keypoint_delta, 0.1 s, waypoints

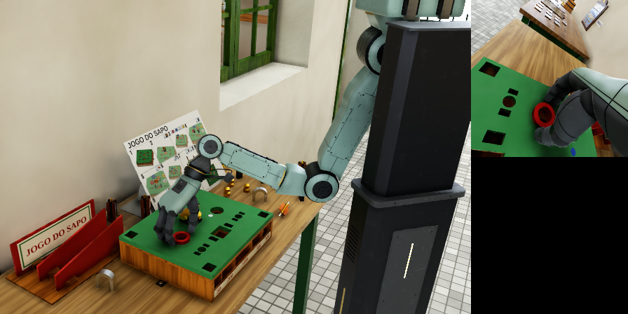R -131 745 1078, 0 100 1, -71 0 -70, 58, tips 20 17 149, 31 93 150, 8 94 150, -13 51 72. Base. Camera 857, 2 42 91, 100 -4 0

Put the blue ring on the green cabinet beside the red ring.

R488439513517501515487501484t500488500i500514500m500513500r500498508 B500500500
